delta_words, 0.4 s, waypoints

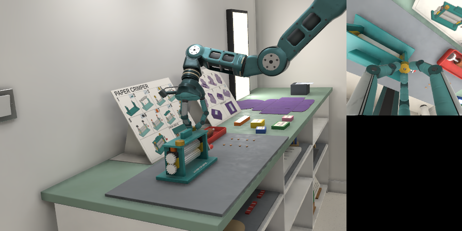R 45 280 1222, 1 100 0, 47 0 88, 20, tips 0 -18 151, 18 10 151, -14 8 151. Base. Camera 1277, -1 19 98, 100 7 0

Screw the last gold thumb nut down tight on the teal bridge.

R down 1 cw 6 close 4t500528483i466480474m530482476 B500500500
